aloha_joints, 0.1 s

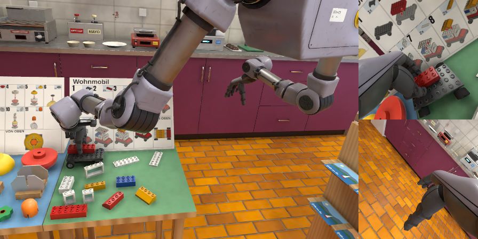R joints 1 9 101 8 -65 2, 491 -317 148, 0 0 -100, 100 0 0, 96, tips 15 -12 123, 26 105 124, 5 106 125, -16 106 122, -40 102 103. L joints 11 25 68 48 -50 -40, 504 432 51, 0 0 -100, -93 36 0, 29, tips 15 -20 124, 22 -64 126, 5 -64 125, -12 -42 56, -27 -39 51. Torso joints 563. Base. Camera -393 585 597, 76 -49 -43, -52 -85 7
[0.189, 0.434, 1.192, 0.838, -0.876, -0.698, 0.31, 0.015, -0.020, 0.124, 0.022, -0.064, 0.126, 0.005, -0.064, 0.125, -0.012, -0.042, 0.056, -0.027, -0.039, 0.051, 0.018, 0.149, 1.769, 0.133, -1.140, 0.032, 1.00, 0.015, -0.012, 0.123, 0.026, 0.105, 0.124, 0.005, 0.106, 0.125, -0.016, 0.106, 0.122, -0.040, 0.102, 0.103, 0.563, 0.000, 0.000, 0.000]

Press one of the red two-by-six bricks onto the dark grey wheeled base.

[0.188, 0.435, 1.194, 0.840, -0.874, -0.698, 0.34, 0.015, -0.018, 0.124, 0.022, -0.066, 0.126, 0.005, -0.067, 0.125, -0.012, -0.041, 0.056, -0.028, -0.038, 0.051, 0.018, 0.149, 1.770, 0.133, -1.140, 0.032, 1.00, 0.015, -0.012, 0.123, 0.026, 0.105, 0.124, 0.005, 0.106, 0.125, -0.016, 0.106, 0.122, -0.040, 0.102, 0.103, 0.563, 0.000, 0.000, 0.000]
